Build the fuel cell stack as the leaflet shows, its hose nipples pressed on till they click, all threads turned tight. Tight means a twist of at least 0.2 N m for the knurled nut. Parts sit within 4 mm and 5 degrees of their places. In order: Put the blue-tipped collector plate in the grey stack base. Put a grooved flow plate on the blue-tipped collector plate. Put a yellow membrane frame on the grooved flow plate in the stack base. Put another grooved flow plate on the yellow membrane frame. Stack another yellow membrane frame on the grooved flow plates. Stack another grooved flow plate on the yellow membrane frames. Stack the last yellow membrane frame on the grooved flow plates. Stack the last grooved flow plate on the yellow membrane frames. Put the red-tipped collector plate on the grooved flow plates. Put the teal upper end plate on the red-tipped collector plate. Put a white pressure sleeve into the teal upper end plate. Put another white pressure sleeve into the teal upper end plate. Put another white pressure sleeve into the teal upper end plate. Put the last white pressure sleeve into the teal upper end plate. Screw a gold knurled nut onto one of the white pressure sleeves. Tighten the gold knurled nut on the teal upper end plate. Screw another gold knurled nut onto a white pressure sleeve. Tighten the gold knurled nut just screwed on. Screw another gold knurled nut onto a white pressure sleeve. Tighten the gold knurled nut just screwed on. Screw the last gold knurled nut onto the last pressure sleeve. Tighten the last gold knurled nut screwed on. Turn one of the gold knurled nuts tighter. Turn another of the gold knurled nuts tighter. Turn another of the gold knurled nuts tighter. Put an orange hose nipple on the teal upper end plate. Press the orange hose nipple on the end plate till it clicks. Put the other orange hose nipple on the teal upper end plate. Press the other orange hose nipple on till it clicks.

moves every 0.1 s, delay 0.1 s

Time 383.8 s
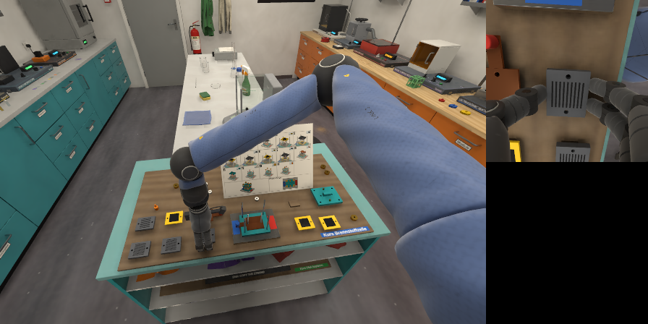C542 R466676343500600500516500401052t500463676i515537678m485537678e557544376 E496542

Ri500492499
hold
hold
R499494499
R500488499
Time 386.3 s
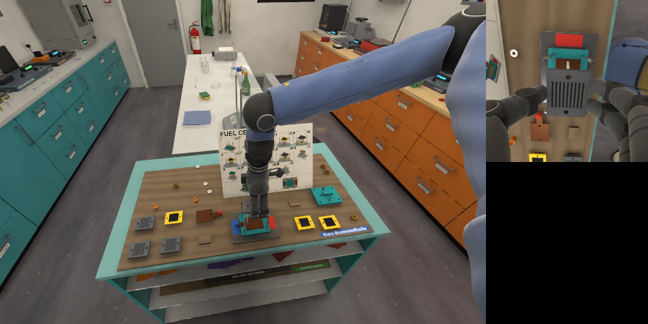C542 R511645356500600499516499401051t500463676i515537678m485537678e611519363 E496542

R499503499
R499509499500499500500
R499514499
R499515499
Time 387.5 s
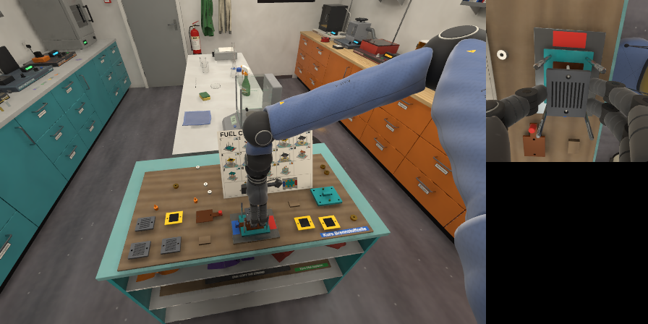C542 R511658357500600498517499401051t500463676i515537678m485537678e609528365 E496542

R499517499
R499520499
R499519499
R499516499
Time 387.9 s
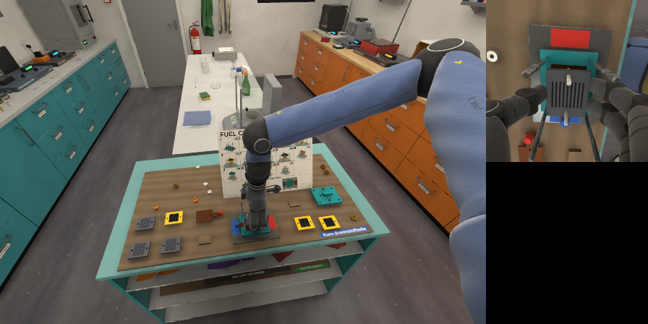C542 R511666357500600498517498401051t500463676i515537678m485537678e608534367 E496542

R499511499e500507501
R500507499
R499503499
hold
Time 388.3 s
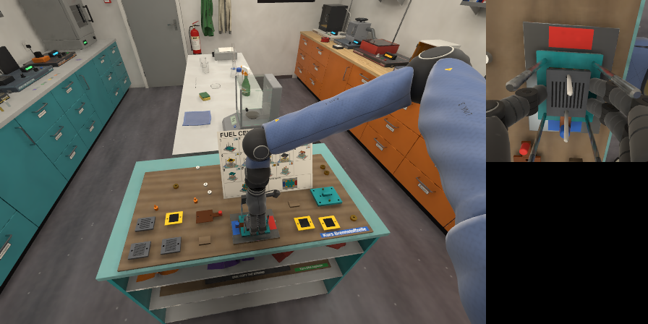C542 R511671356500600498517498401051t500463676i515536678m485537678e607537367 E496542

hold
R499499499
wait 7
Rt500507499i500494499m500494499
Rt500502500i500498500m500498500
Rt500499500i500501500m500501500
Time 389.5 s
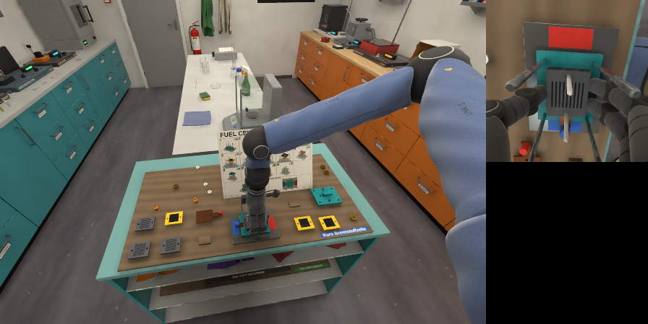C542 R511671357500600498517498401052t500463676i515537678m485537678e607537367 E496542

Rt500498500i500503500m500503500
R499499499t500497500i500504500m500504500
Rt500496500i500505500m500505500
Rt500494500i500507500m500507500
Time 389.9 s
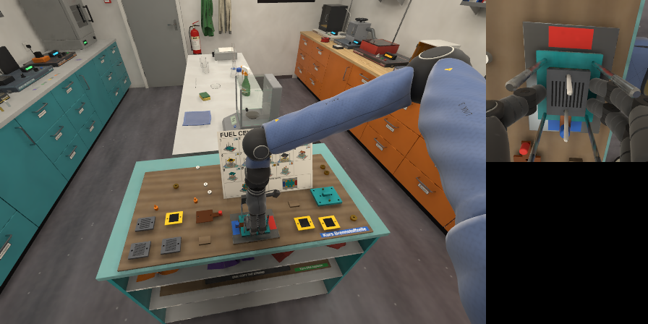C542 R511671357499600498517499401056t500460677i515539678m485539678e607537367 E496542

Rm500505500
Rm500503500
Ri500501500
R499498499
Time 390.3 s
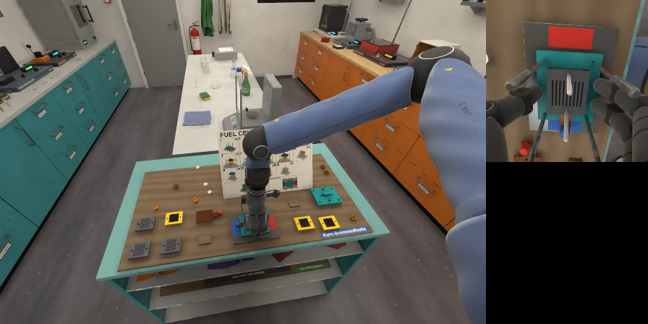C542 R511671356499600499517499401068t500455677i515545678m485545678e607537367 E496542

R499493499
R499487499
R499477499
R499468499
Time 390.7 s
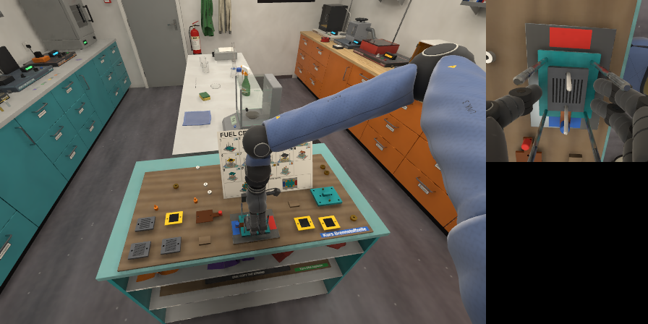C542 R511667356499600499517499401068t500454677i515545678m485545678e608536367 E496542

R499458498e507472493
R500452499e509467491
R504448499e514465487
R512454499e520471484
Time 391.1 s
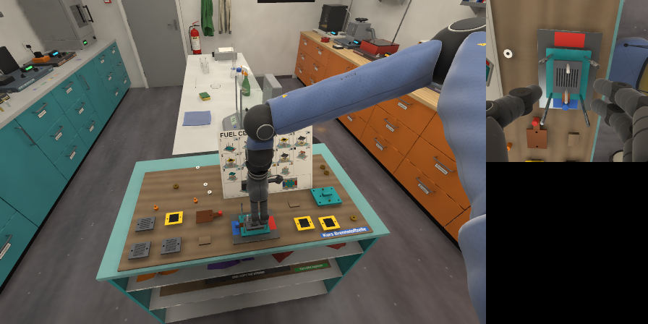C542 R511650356499600499517499401068t500454677i515545678m485545678e610525364 E496542

R527473500e533485480
R541493501e543498477
R548510502
R547519501
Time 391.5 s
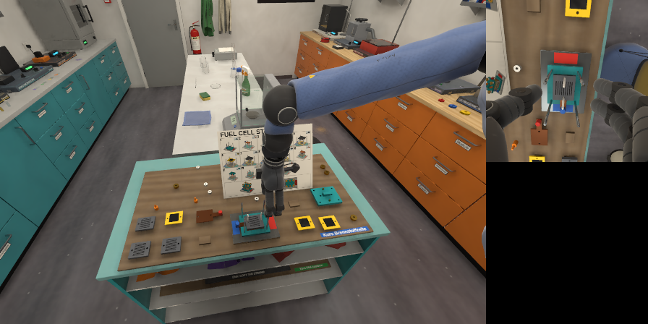C542 R525640358499600499517499401068t500454677i515545678m485545678e623516357 E496542

R545523500
R544522500e539518476
R544523500501500499500e539517474
R543524500e538519473
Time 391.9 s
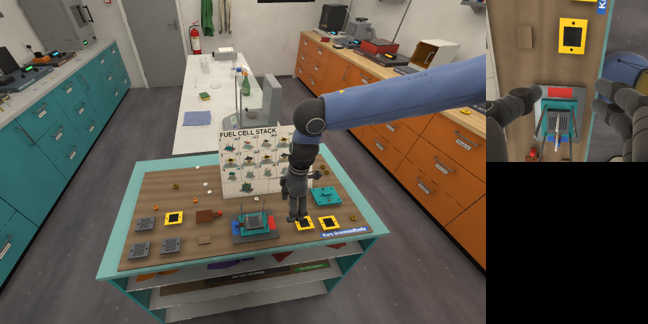C542 R544651358499600498517499401068t500454677i515545678m485545678e641524347 E496542

R540527500e533521475
R533528501
R521528500
R510525500
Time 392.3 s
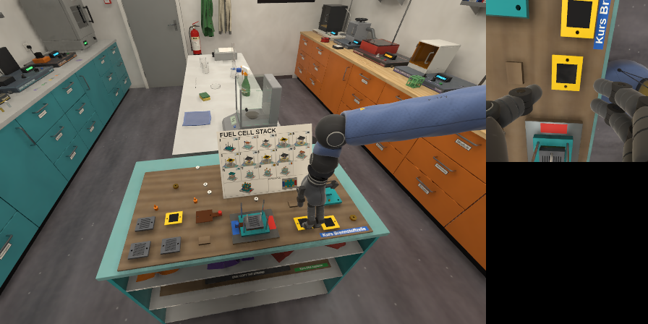C542 R559663360499600499517499401068t500454677i515545678m485545678e654532338 E496542

R502518499
R499511499
hold
hold
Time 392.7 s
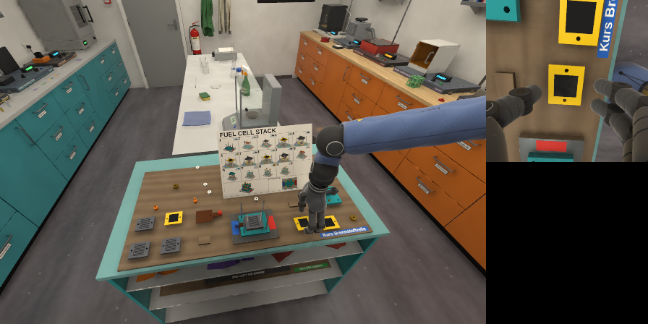C542 R561670360499600499517499401068t500454677i515545678m485545678e656537337 E496542

hold
R499499499500500499500
R499499499
hold
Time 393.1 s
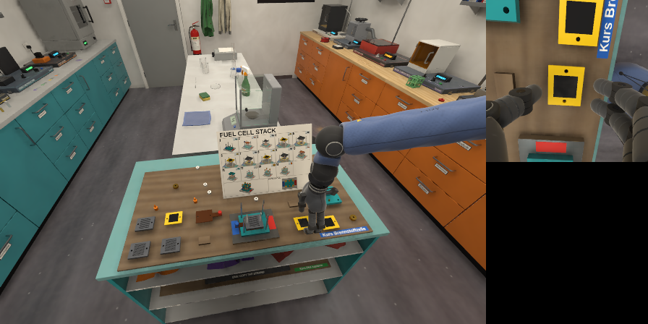C542 R561670360500600499517499401068t500454677i515545678m485545678e655537338 E496542

R499499499
R499503500501501500500
R498508500
R498512500500501500500
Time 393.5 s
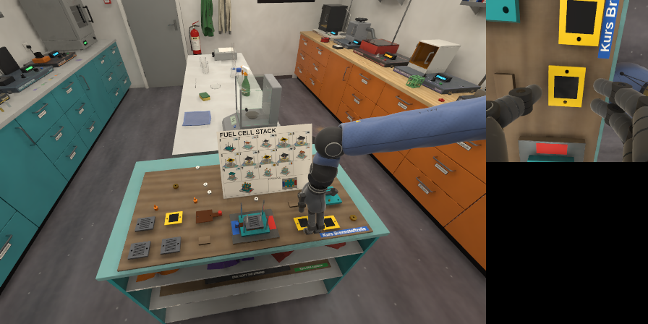C542 R561671360500600500516500401068t500454677i515545678m485545678e655538338 E496542

R498512500e499505502
R499510499e499506501
R499507498e502505499
hold
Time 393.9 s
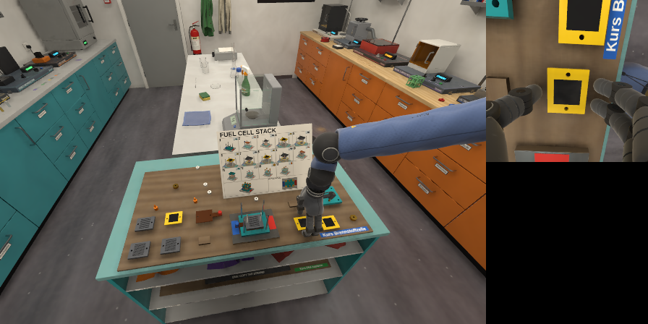C542 R561676360500600499516499401068t500454677i515545678m485545678e654540340 E496542

hold
hold
Rt500505500i500495500m500495500
R499500500
Rt500505500i500495500m500495500
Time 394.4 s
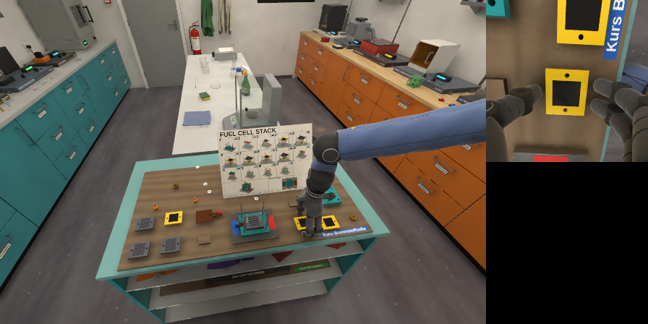C542 R561677360500600499516499401067t500455677i515544678m485545678e654541340 E496542

Rt500505500i500495500m500495500
Rt500505500i500495500m500495500
Rt500505500i500495500
Rt500506500i500495500m500495500
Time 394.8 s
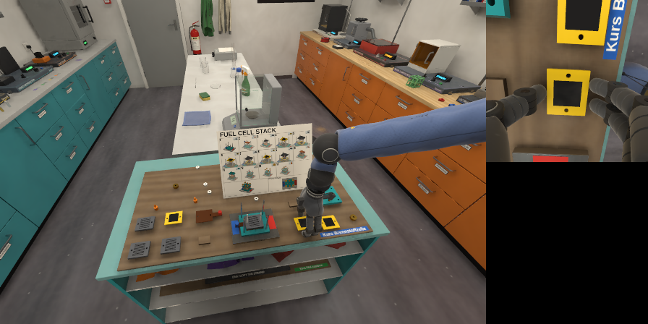C542 R561677360500600499516499401057t500461677i515539678m485543678e654541340 E496542

Rt500501500i500500499m500495500
Rm500495500
Rm500495500
hold
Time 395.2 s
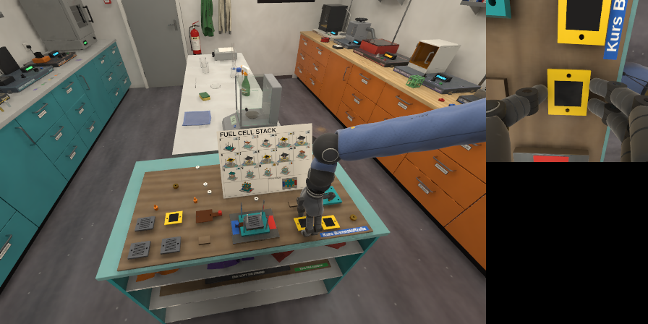C542 R561677360500600499516499401055t500463677i515539678m485540678e654541340 E496542

Ri500500501m500494500
hold
hold
hold
